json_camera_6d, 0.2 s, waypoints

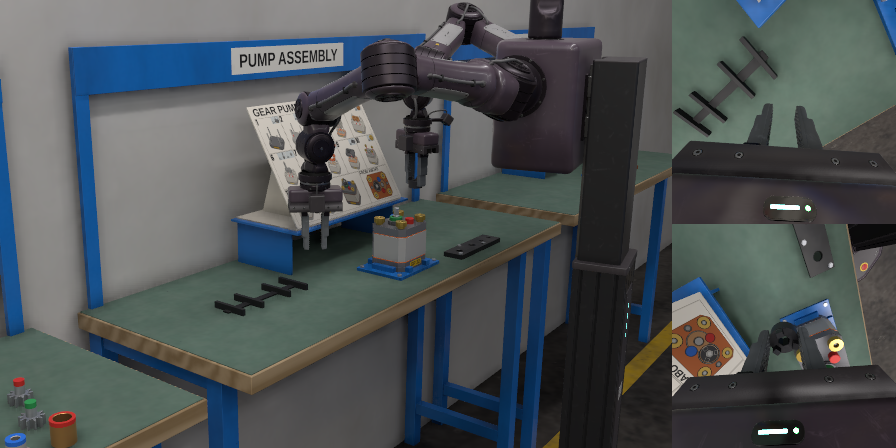R 195 -108 2003, 0 97 26, 55 22 -81, 33. L -44 40 1734, -1 97 26, 99 -3 13, 26. Base. Camera 1444, 1 -97 -26
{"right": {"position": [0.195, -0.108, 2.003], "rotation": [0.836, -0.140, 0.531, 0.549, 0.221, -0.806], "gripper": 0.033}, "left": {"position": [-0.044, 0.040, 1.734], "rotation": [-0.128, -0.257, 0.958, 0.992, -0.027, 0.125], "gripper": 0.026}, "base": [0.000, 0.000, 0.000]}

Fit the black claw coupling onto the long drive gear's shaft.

{"right": {"position": [0.155, -0.075, 1.919], "rotation": [0.821, -0.143, 0.553, 0.571, 0.209, -0.794], "gripper": 0.021}, "left": {"position": [-0.045, 0.040, 1.735], "rotation": [-0.139, -0.254, 0.957, 0.990, -0.023, 0.138], "gripper": 0.026}, "base": [0.000, 0.000, 0.000]}
